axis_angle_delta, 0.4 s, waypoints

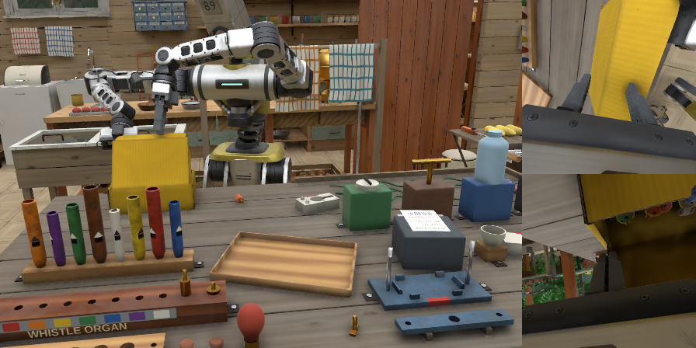R 453 -261 117, 75 26 -60, -33 95 0, 3. L 418 -137 217, 40 -5 -91, -88 -30 -37, 53. Base. Camera 1571 429 469, -93 -21 -30, -22 98 -2

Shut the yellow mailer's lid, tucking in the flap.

right position: 0.0 0.0 0.2; rotation: -0.24 -0.97 0.00 0.1; gripper: 0.5
left position: 0.4 0.1 -2.1; rotation: 0.29 -0.95 0.07 5.6
base: 0.0 0.0 0.0
